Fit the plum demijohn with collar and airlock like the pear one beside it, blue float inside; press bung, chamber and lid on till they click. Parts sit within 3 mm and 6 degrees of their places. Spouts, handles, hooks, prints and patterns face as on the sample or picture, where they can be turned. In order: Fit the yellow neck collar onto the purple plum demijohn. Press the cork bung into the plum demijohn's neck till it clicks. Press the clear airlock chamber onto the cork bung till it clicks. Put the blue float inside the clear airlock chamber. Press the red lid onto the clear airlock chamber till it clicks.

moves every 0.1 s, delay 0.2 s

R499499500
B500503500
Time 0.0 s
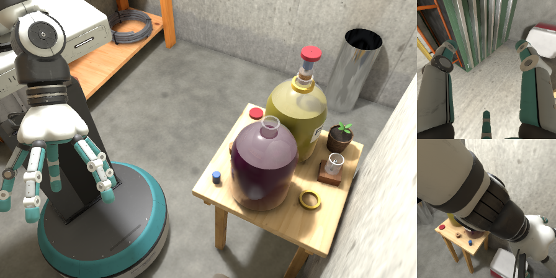C551 R438624322509572431597510523158t500410647i585472647m553573647r447573647l415472647e388504418

B502512500
B504525500
B506537499
B507547499
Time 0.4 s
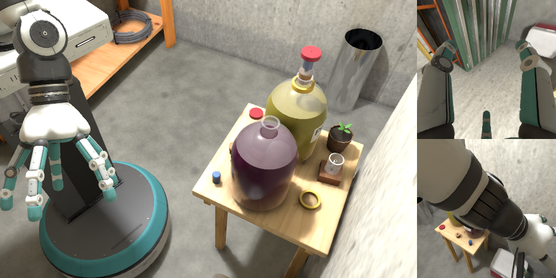C551 R440624323509572431597510523158t500410647i585472647m553573647r447573647l415472647e390504419

B508555500
B508561500
B509564499
B509564499
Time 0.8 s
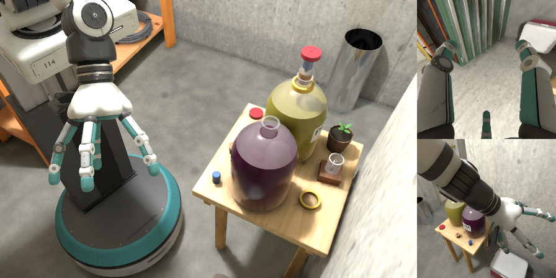C551 R458624336509572431597510523158t500410647i585472647m553573647r447573647l415472647e405504430

R499500500 B509562499
B508558499
B508552499
B506544500
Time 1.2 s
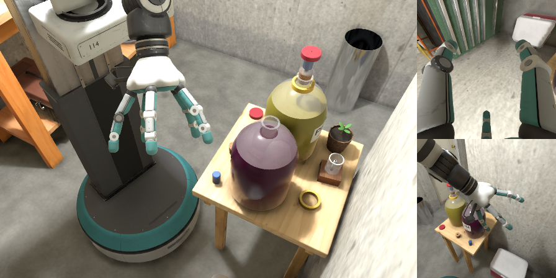C551 R480624353509571431597510523158t500410647i585472647m553573647r447573647l415472647e427504447

B505533500
B503521500
B501509500
hold
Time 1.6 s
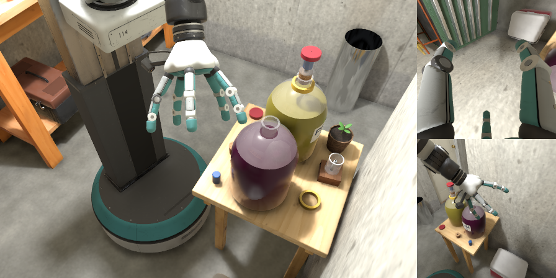C551 R494624363508571431597511522158t500410647i585472647m553573647r447573647l415472647e443504458

hold
hold
hold
hold
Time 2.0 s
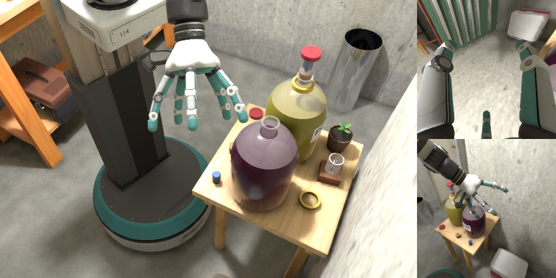C551 R494624363509572431597510522158t500410647i585472647m553573647r447573647l415472647e445504459

hold
hold
hold
R503501500501501499500t500503500i497501500m498498500r502498500l503501500
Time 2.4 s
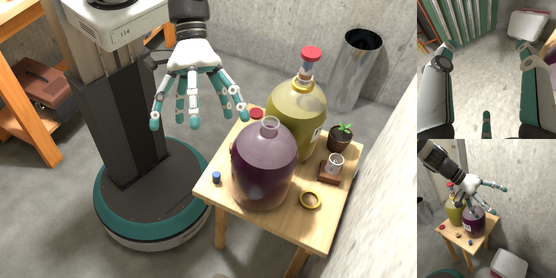C551 R495624363509572431597510523158t500410647i585472647m553573647r447573647l415472647e445504459

R509504501503503498500t500506500i494502500m496495500r504495500l506502500
R518507501505505496500t500509500i491503500m495493500r505493500l509503500
R526509501507507495500t500510500i491503500m494492500r506492500l509503500
R533513502509510494500t500509500i490503500m494492500r506492500l510503500
R538515502510511493500t500507500i490503500m494491500r506491500l510503500
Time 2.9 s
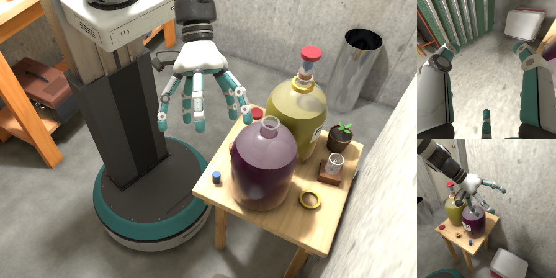C551 R499626364508574433598506519150t500417647i579474647m549567647r451567647l421474647e448505457

R540516502510512493500t500505500i490503500m494491500r506491500l510503500
R540517503510513493500t500505500i490504500m494491500r506491500l510504500
R540517504511513493500t500506500i490504500m494491500r506491500l510504500
R540517504511513493500t500507500i490503500m494491500r506491500l510504500
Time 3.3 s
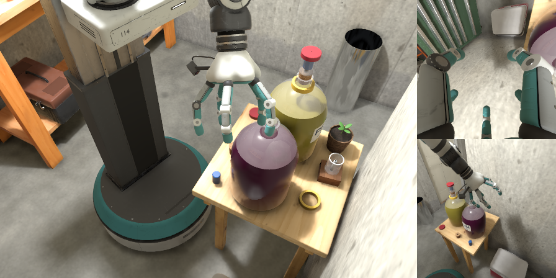C551 R515633364505582443600495503126t500427647i566478647m541557647r459557647l434478647e459509449

R539517504510514494500t500508500i489503500m493491500r507491500l511503500
R538518505510514495500t500509500i489503500m493491500r507491500l511503500
R538519506510514495500t500509500i489504500m493491500r507491500l511503500
R537519506510515495500t500509500i495502500m497496500r503496500l505502500
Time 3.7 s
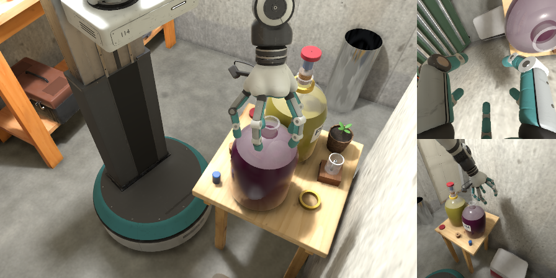C551 R533641366502589455597488481103t500436647i554482647m534546647r466546647l446483647e472516441

R536520506510515496500t500509500i495502500m497496500r503496500l505502500
R535520507509515496500t500510500
R534522508509515497500t500505500
R533523510509515497500i498501499m499498499r501498499l502501499
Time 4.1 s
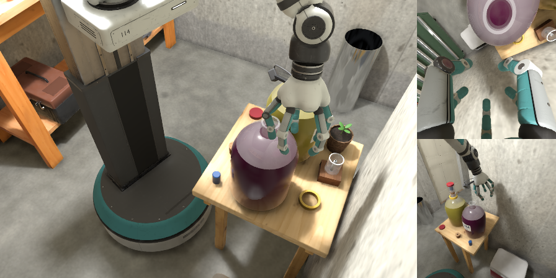C551 R550650369500595469590486458083t500447647i545485647m528539647r472539647l455485647e485526435

R531525511509515497500t500503500i500500499m500499500r501499500l500500499
R529526512508516498500
R527529514508516498500
R524531515508515498500
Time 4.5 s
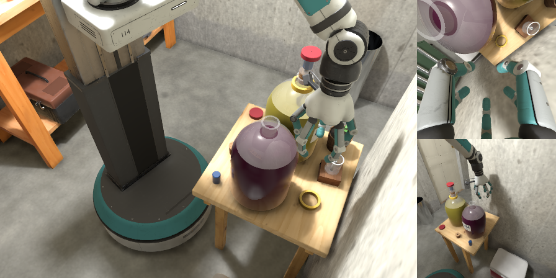C551 R565660373498598482577490437075t500453647i542487646m526536647r474536647l458487646e496539430

R519530514507513499500
R515527511505510499500
R509521507503506499500
R503515503501503499500
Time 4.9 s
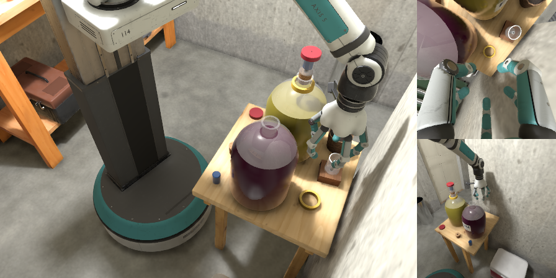C551 R576674380496600494561497421073t500455647i543486646m527536647r474536647l457486646e505554428

R499507501
hold
hold
hold
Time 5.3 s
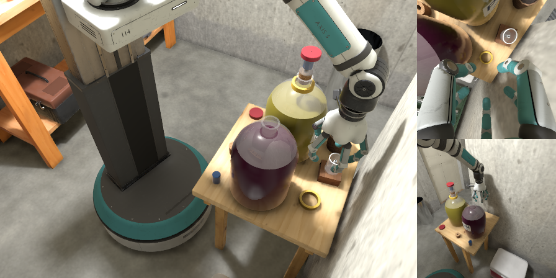C551 R579681382496600497556499417073t500455647i543486646m527536647r474536647l457486646e508561427

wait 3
R498497500
R497497500
hold
hold
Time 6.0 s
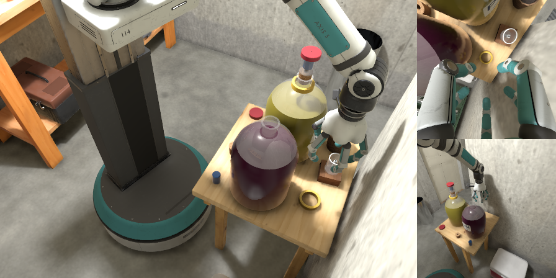C551 R579681382497600496556499417073t500455647i543486646m527536647r474536647l457486646e508560427

R499499500
R499500500t500499500m500501500r499501500
R500504499501501500500t500496500i504499501m502504500r497504500l496499501
R500509498
R501518496i503499500l497499500
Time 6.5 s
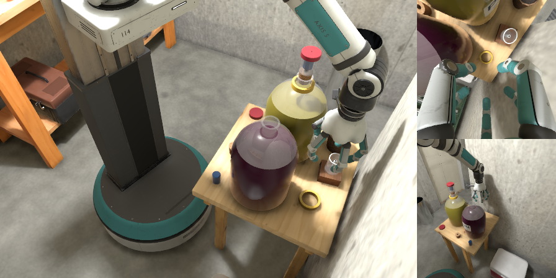C551 R578681381497600496556499417074t500455647i543486646m527536647r474536647l457486646e508560427

R503526495
R502535495
R500541495501501500500
R497546496501501499500
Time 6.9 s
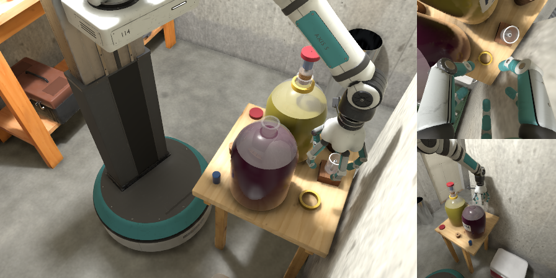C551 R580688380496600498555500416082t500452647i547485647m529540647r471540647l453485647e509568425

R494547498
R491546500500500498500
R490543501
R492537501
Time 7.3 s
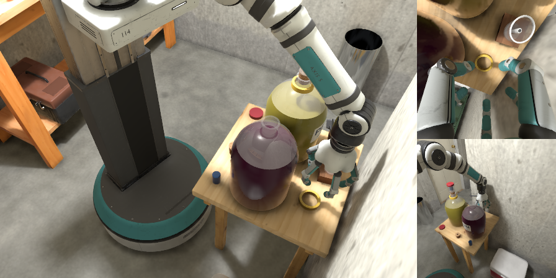C551 R579708378497600499554501416082t500451647i547485646m529540647r471540647l453485646e511584423

R494530501
R496521501
R497514500
R499506500
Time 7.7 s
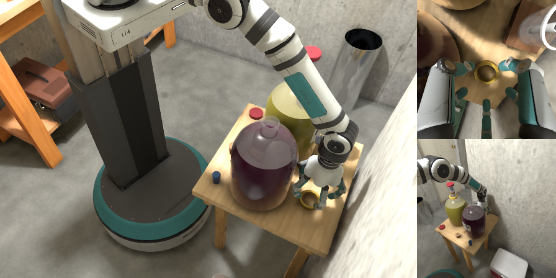C551 R576724379498600499554500416082t500451647i547485646m529540647r471540647l453485646e511596422

R499501500500500499500
hold
hold
hold
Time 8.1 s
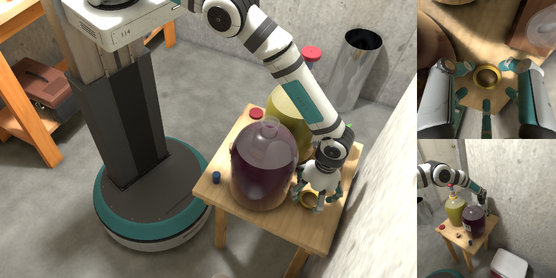C551 R576729379498600499554500416082t500451647i547485646m529540647r471540647l453485646e511600422

R499505500t500505499i497501500m498497499r502497499l503501500
R500512500t500506499i495501500m497495499r503495499l505501500
R499515500t500506500m497496500r503496500
R499512500t500504500i495501500m497496500r503496500l505501500
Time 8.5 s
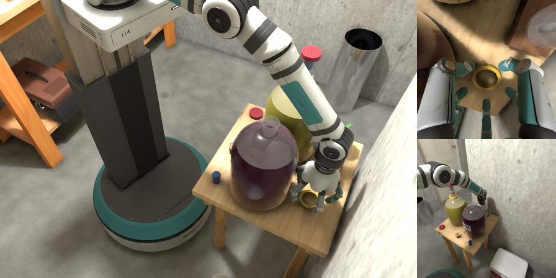C551 R576730379498600499554500416078t500454647i546486646m528538647r472538647l454486646e511601422

R499508500t500504500i495502500m497497500r503497500l505501500
R499506500t500505500m497496500r503496500l504502500
R499503500t500505500i496502500m497496500r503496500l504502500
Rt500505500i496501500m498496500r503496500l504502500
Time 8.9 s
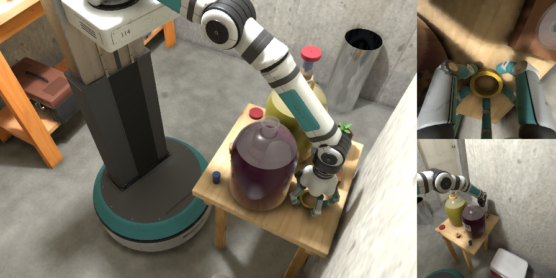C551 R577735379499600499554500416066t500460646i540487646m524534646r476534646l460487646e510608422

Rt500499500i496501500m501500500r499500500l504501500
Ri496501500l500499500
Ri499500500
Rt500505499i496501499m496495499r504495499l505502499
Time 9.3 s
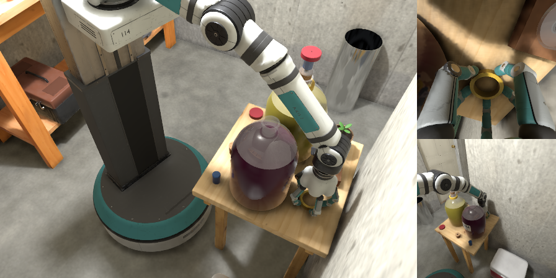C551 R576736379499600499554500416063t500462647i536488646m524532647r476533647l463488647e510610422

Rt500509498i491503497m493491497r507491497l511504497
Rr507491497
Ri491503497
Rl509502497
hold
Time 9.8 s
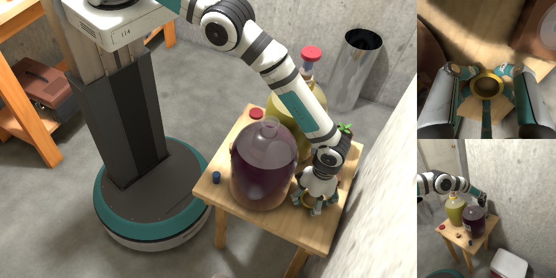C551 R576736379499600499554500416060t500463647i535489646m523531646r477532646l464489646e510610422

hold
R499493500
R499485500
R500472500
R501462500
R503452499500501501500
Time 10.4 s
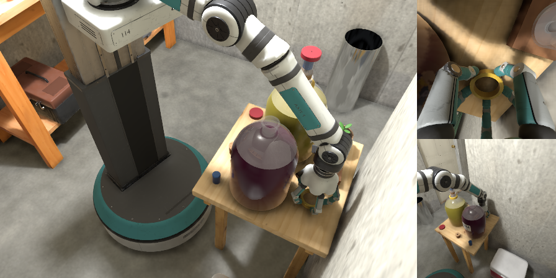C551 R576732379499600499554500416060t500463647i535489646m523531646r477532646l464489646e510607422

R502447500
R501443500
R498442501
R494442502
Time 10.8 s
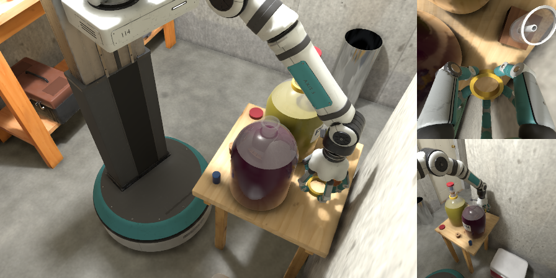C551 R578712378498600498554500416060t500463647i535489646m523531646r477532646l464489646e511588422

R490443503
R485445504500500500500
R481446506
R477448507
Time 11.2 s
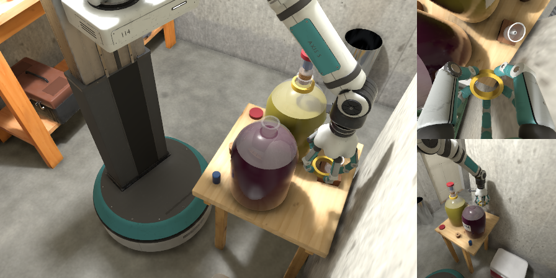C551 R575688379498600498554500416060t500463647i535489646m523531646r477532646l464489646e508566424

R472451508
R467455510
R462459513500499500500
R457466515m493493497r505491497l510501497
